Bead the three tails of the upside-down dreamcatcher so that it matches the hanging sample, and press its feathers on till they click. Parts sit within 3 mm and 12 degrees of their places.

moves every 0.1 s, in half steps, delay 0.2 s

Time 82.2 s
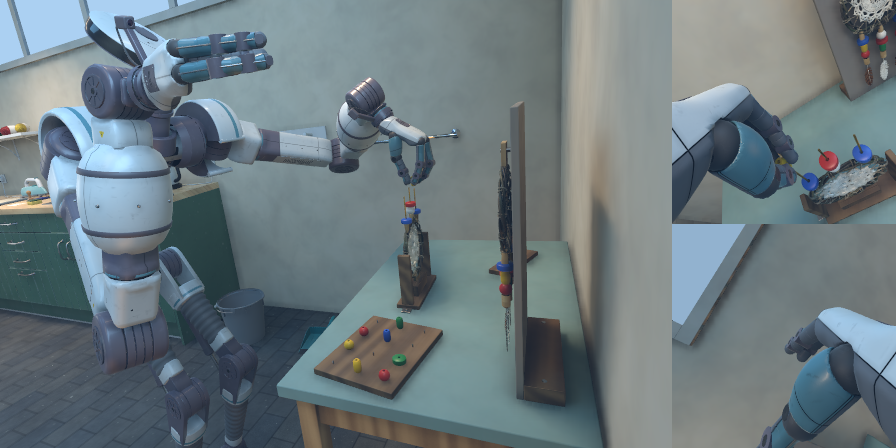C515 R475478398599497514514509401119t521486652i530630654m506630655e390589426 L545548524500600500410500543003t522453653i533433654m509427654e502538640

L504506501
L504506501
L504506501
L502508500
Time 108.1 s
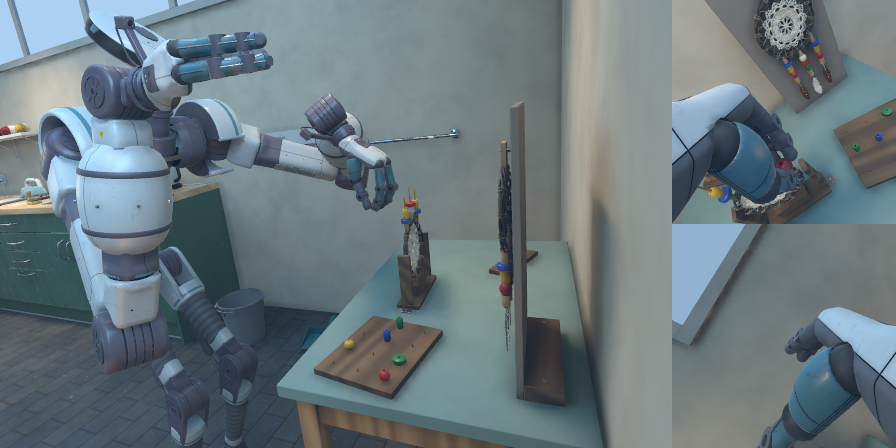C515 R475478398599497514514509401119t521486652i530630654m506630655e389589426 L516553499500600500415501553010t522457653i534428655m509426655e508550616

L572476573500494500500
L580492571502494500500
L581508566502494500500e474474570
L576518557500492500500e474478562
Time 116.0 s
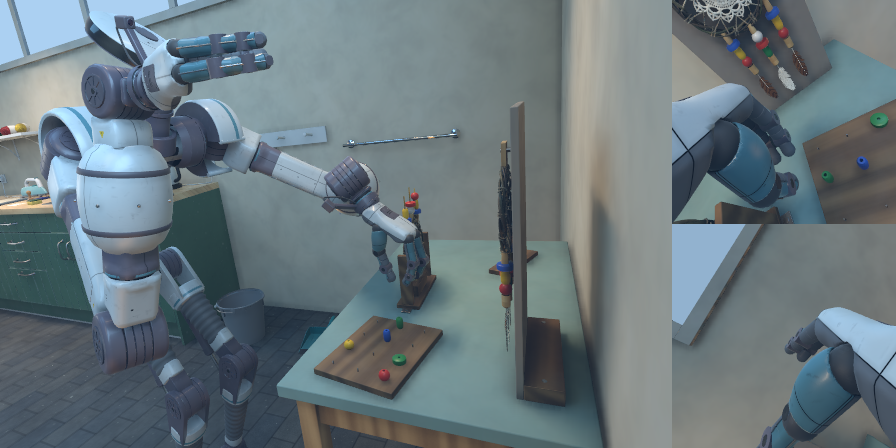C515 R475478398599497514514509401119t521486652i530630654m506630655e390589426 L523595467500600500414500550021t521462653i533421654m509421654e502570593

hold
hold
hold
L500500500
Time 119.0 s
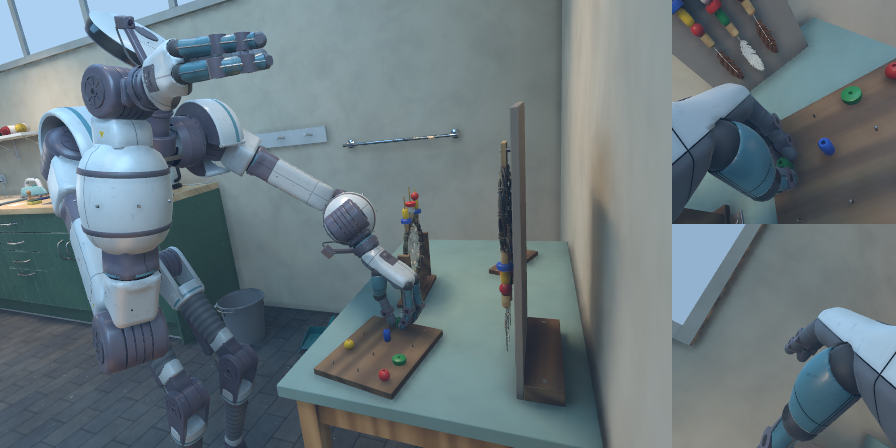C515 R475478398599497514514509401119t521486652i530630654m506630655e389589426 L520617462500600500414500551008t521457653i533428655m509429655e497578591

hold
Li499504498
hold
hold
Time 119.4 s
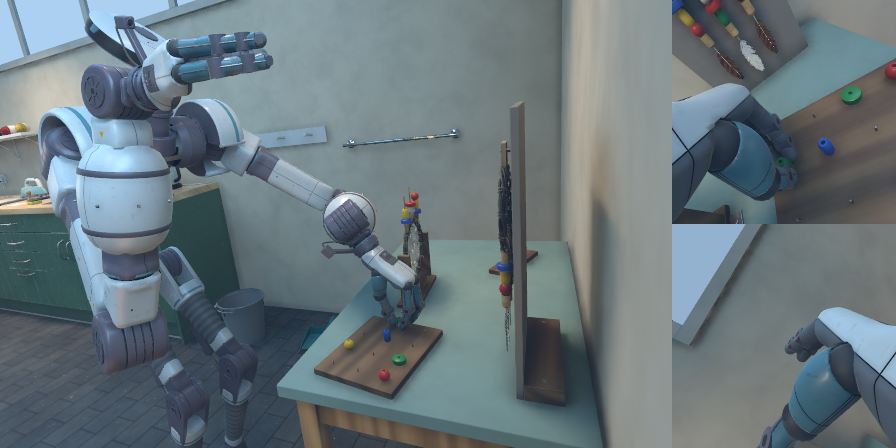C515 R475478398599497514514509401119t521486652i530630654m506630655e389589426 L520617462500600500414500551005t522455653i534429654m509430654e497578591

L500484500t500493498
L500468500
L500450502
L502442508
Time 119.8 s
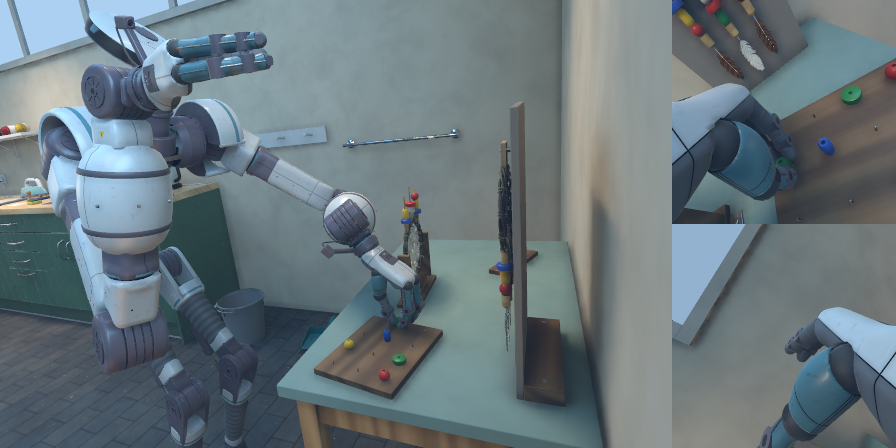C515 R475478398599497514514509401119t521486652i530630654m506630655e389589426 L520616462500600500414499551005t522455653i533429654m509430654e497578591

L509432518e521470511
L514426531500498500500e524464521
L517416543e523462527
L519410549500498500500e522460531
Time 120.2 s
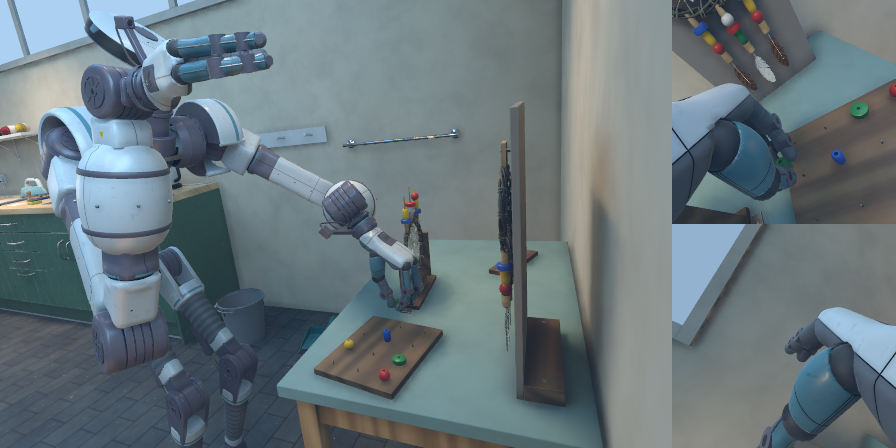C515 R475478398599497514514509401119t521486652i530630654m506630655e389589426 L520604464500600500414500551005t521455653i533429654m509430654e500574591

L521408550500498500500t500491497i499505499m500505498e522456531
L521406550500496502500t500490497
L521406552t501489497m500506498
L521406552502498500500
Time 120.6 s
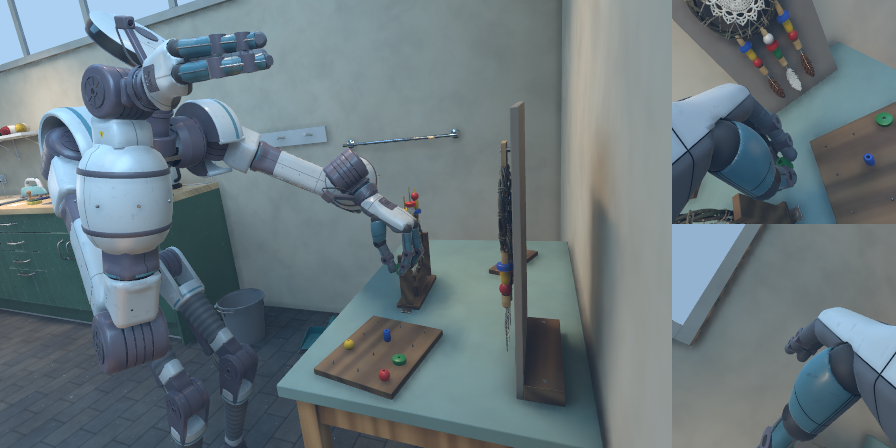C515 R475478398599497514514509401119t521486652i530630654m506630655e390589426 L524586473500600499413501549004t521455653i533429654m509430654e504566598

L521406552502498500500i499506498
L521406552502496501500e519450526
L521406550500496502500e517448527
L524410554e514450530
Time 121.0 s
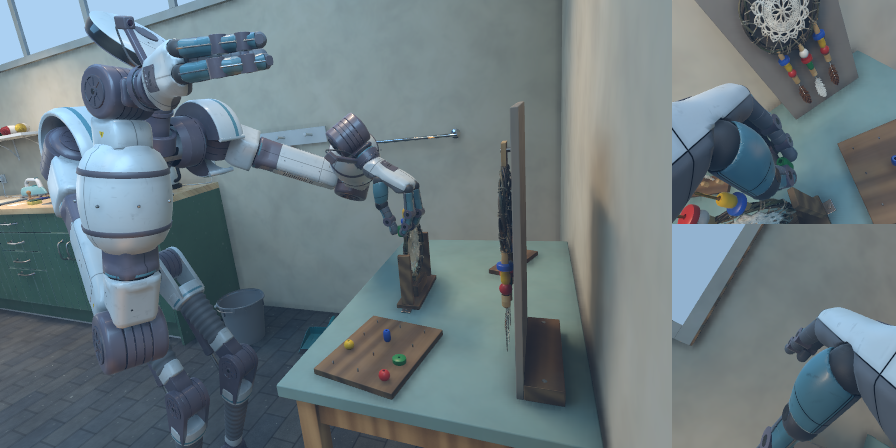C515 R475478398599497514514509401119t521486652i530630654m506630655e389589426 L529566484500600500412501548004t521454653i533429655m509431655e508557604

L526422563500496500500e508456541
L532434577
L534460586502496500500
L535482588
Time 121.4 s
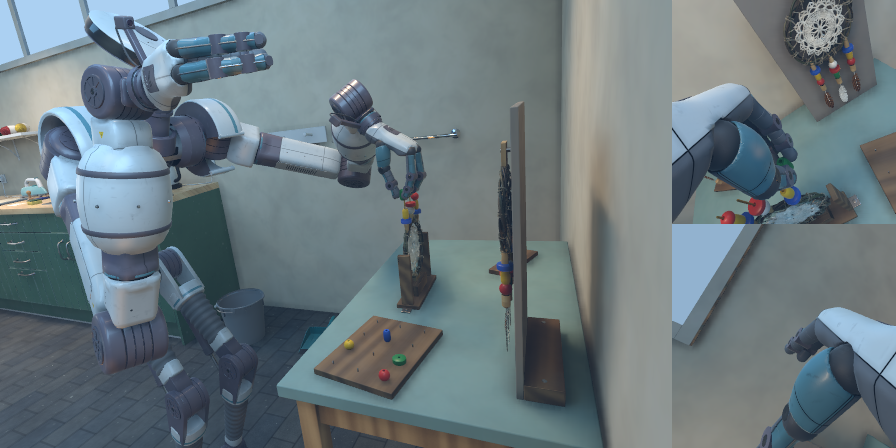C515 R475478398599497514514509401119t521486652i530630654m506630655e389589426 L534548496500600499411500545004t521454653i533430654m509431655e511547611

L528500569500498502500
L520506547
L509508520
L503504505
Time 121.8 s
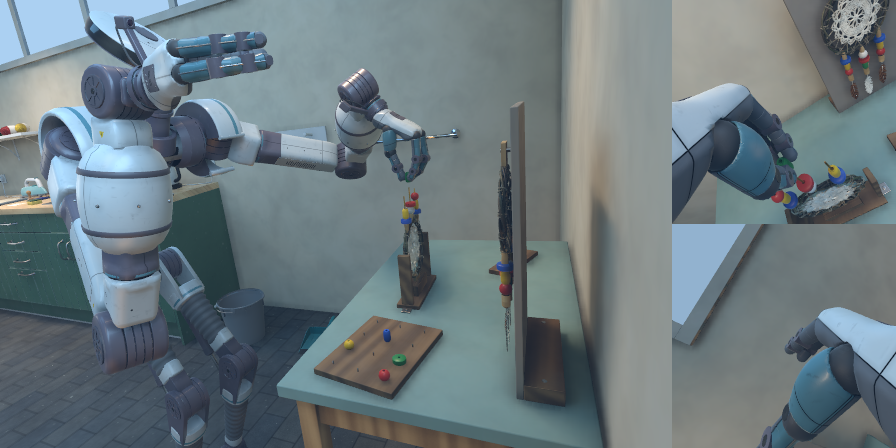C515 R475478398599497514514509401119t521486652i530630654m506630655e389589426 L541542513500600500410500543004t521454653i533430654m509431655e507542627

hold
hold
hold
L497502497
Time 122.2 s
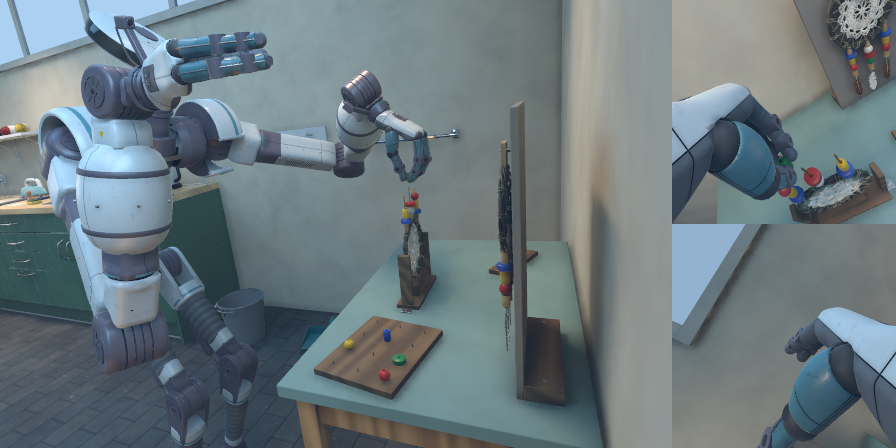C515 R475478397599497514514509401119t521486652i530630654m506630655e389589426 L542543516500600500410500543004t521454653i533430654m509431655e506541630

L496502493
L493504489
L493504489
L494504491
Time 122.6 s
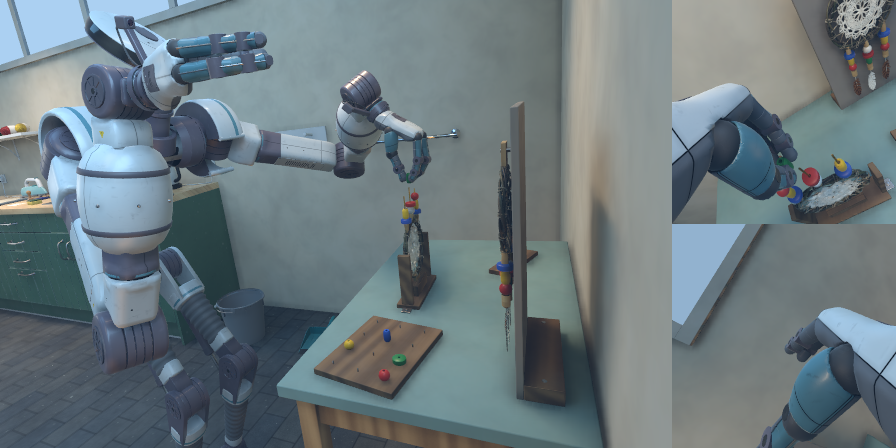C515 R475478398599497514514509401119t521486652i530630654m506630655e390589426 L541544515500600500410500543004t521454653i533430654m509431655e506542629

L494504493
L497506495
L500508498
L502506500
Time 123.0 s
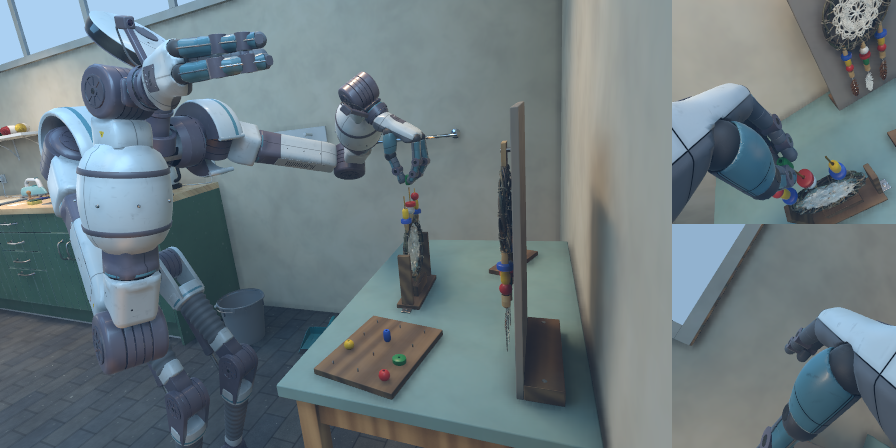C515 R475478398599497514514509401119t521486652i530630654m506630655e390589426 L540545513500600500410500543004t521454653i533430654m509431655e507543628

L504506501
L504506499
L502508500
L500508500
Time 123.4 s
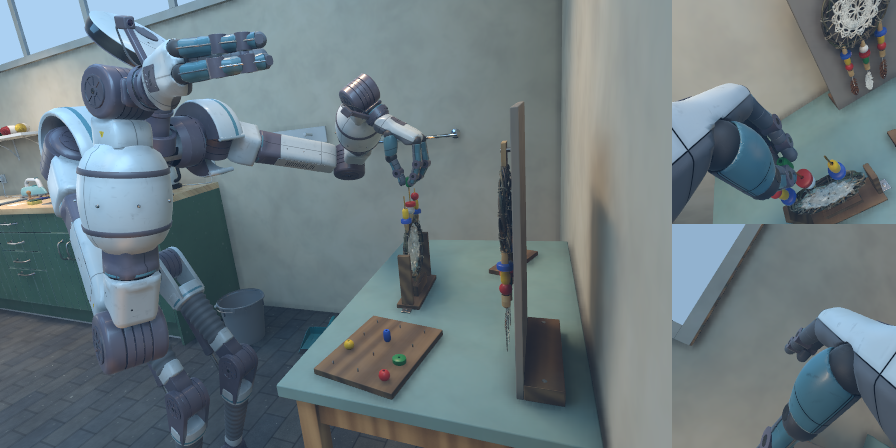C515 R475478398599497514514509401119t521486652i530630654m506630655e390589426 L540546513500600500410500543004t521454653i533430654m509431655e507543628

L500510502
L500510500t500490496
L500510500
L500510500
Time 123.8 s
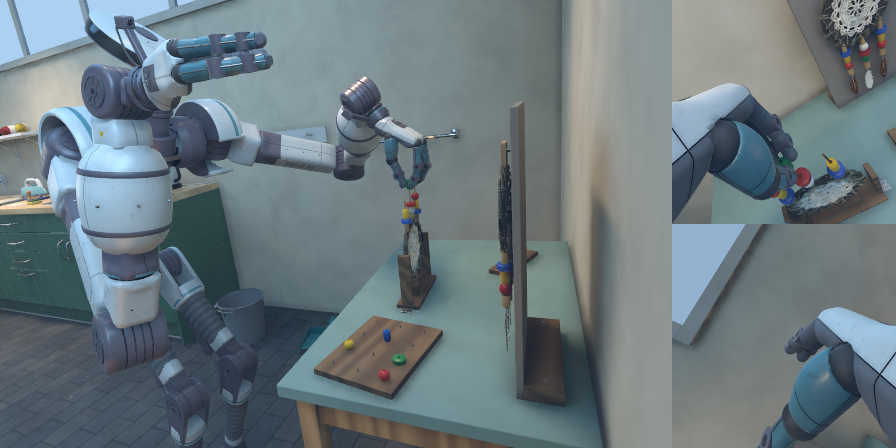C515 R475478398599497514514509401119t521486652i530630654m506630655e390589426 L541548513500600500410500543004t521454653i533430654m509431655e506544628

L500512500
L500512500
L500512500
L500512500
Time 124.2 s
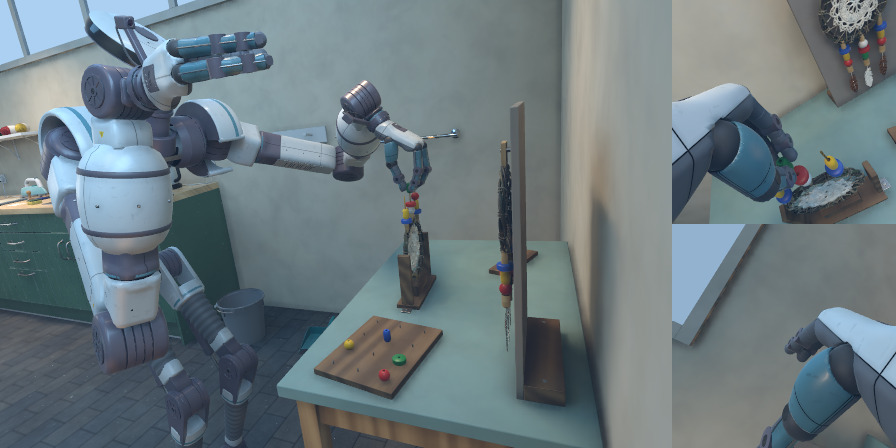C515 R475478398599497514514509401119t521486652i530630654m506630655e389589426 L541550513500600500410500543004t521455653i533430654m509431655e506545629

L500512500
L500512500
L500512500
L500512500
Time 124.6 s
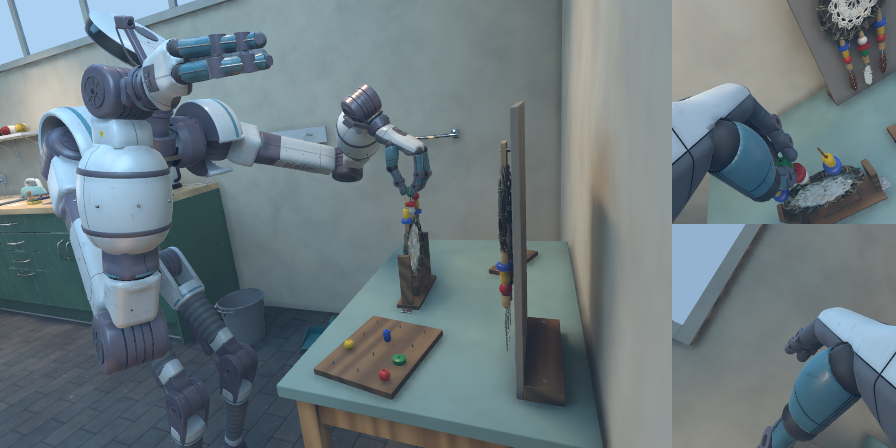C515 R475478398599497514514509401119t521486652i530630654m506630655e389589426 L541553513500600500410500543004t521455653i533430654m509431655e505545630

L500512500
L500510500
L500506500
hold
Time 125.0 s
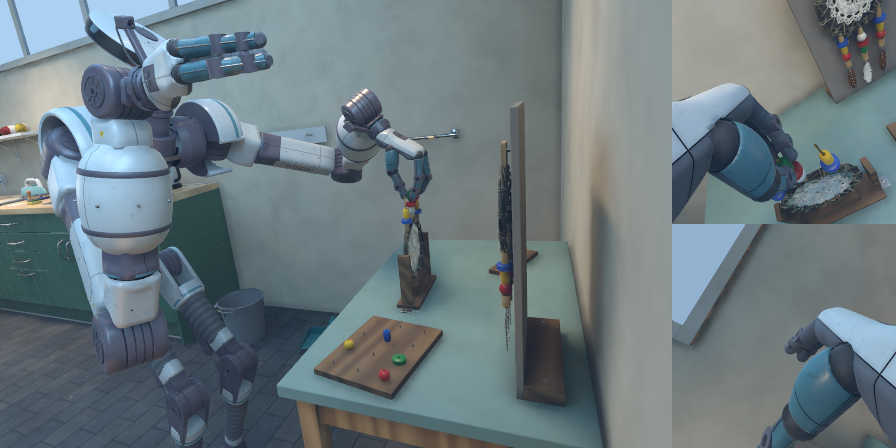C515 R475478398599497514514509401119t521486652i530630654m506630655e389589426 L540555513500600500410500543004t521455653i533430654m509431655e504546630

hold
L500502500
L500504500t500492498i499504499m500504498
Lt500497499i500501499m500501499
Lt500501500i500499500m500499500
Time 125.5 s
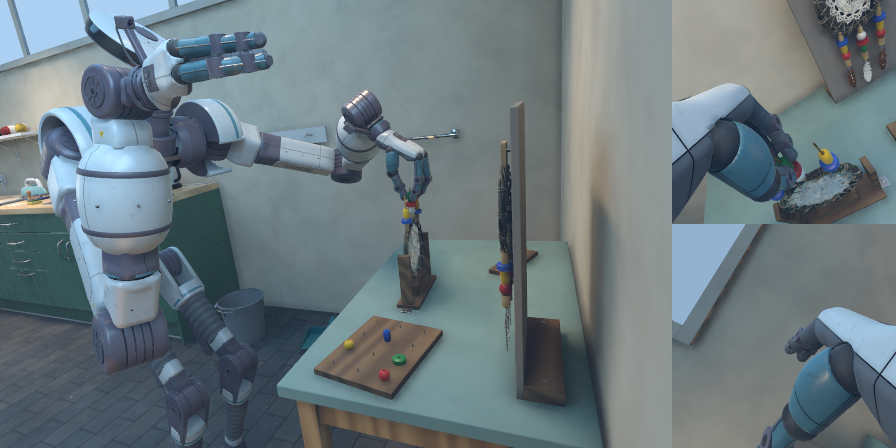C515 R475478398599497514514509401119t521486652i530630654m506630655e390589426 L540556513500600500410500543004t521455653i533430654m509431655e504547631

hold
Lt500501500i500499500m500499500
Li500499500m500499500
Lt500503500i500497500m500497500
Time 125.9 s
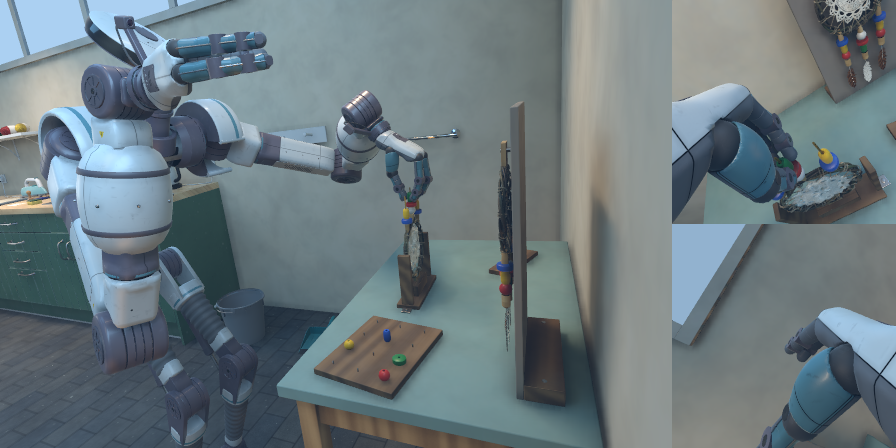C515 R475478398599497514514509401119t521486652i530630654m506630655e389589426 L540556513500600500410500543007t521457653i534429654m509430655e504547631

Lt500507500i500492500m500490500
Lt500508500i500492500m500490500
Lt500505500m500493500
Li500498500m500498500
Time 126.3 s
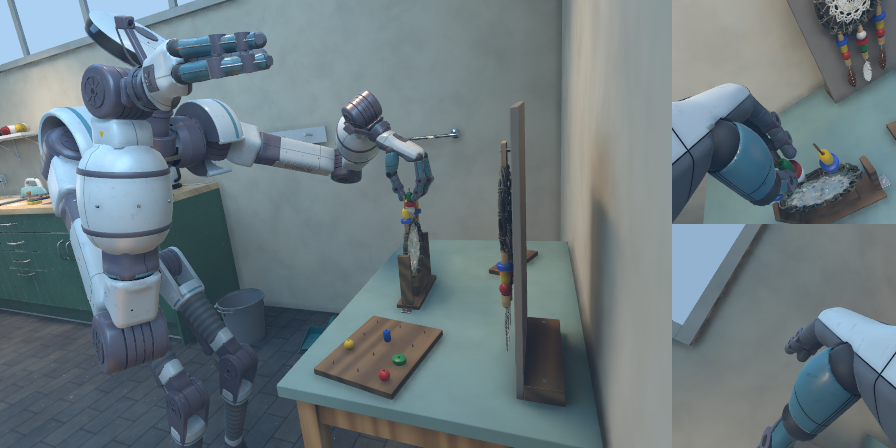C515 R475478398599497514514509401119t521486652i530630654m506630655e390589426 L540556513500600500410500543017t521461653i534423654m509423655e504547631

hold
hold
hold
L500482500e506488499
L501462498t500501500i500499500m500499500e512482489
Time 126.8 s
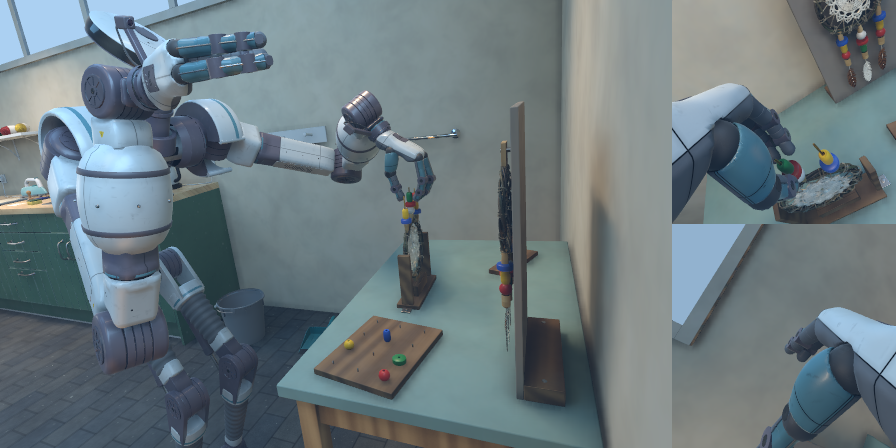C515 R475478398599497514514509401119t521486652i530630654m506630655e390589426 L540556513500600500410500543025t521465653i534420654m509419655e504547631

L504434484e524476463
L510418467
L519420437500502500500i500499500
L524442414502504500500
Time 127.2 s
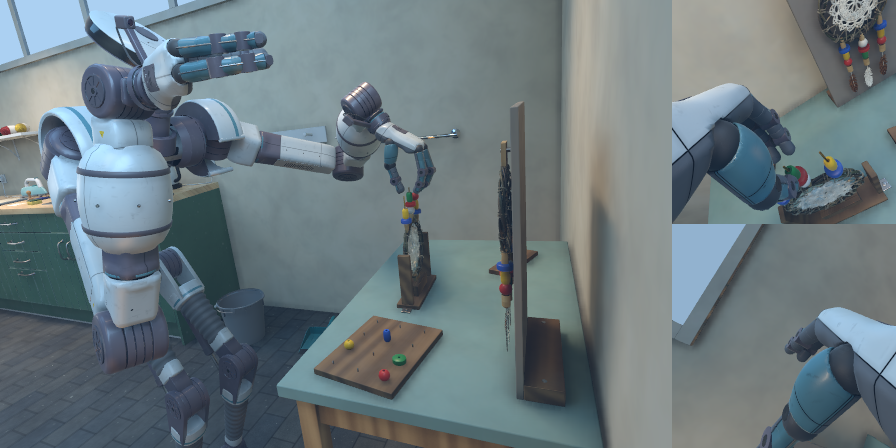C515 R475478398599497514514509401119t521486652i530630654m506630655e389589426 L541549512500600500410500543026t521465653i534419654m509418655e506544628

L511476398502506500500
L496506396500506498500
L478540405500506498500
L466560416e497530441
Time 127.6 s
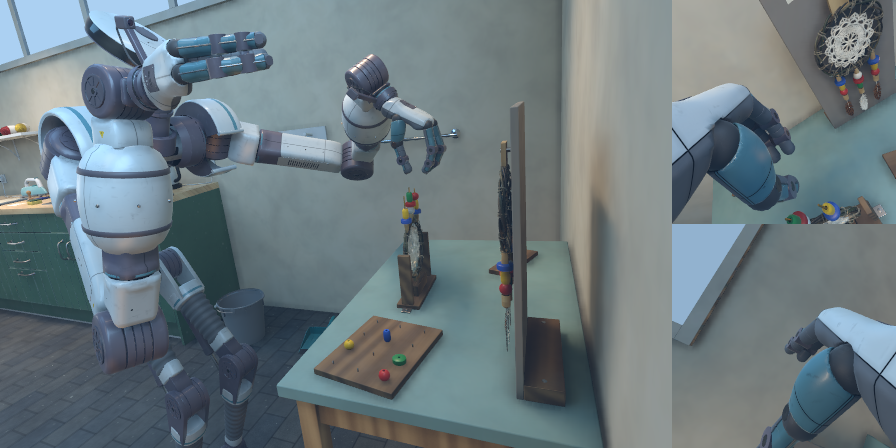C515 R475478398599497514514509401119t521486652i530630654m506630655e389589426 L544536496499600500411499546027t521465653i534418654m509418655e514541607

L460572422498504499500e492536451
L458574424498504499500e490538451
L458576424500504500500
L460576422500506500500
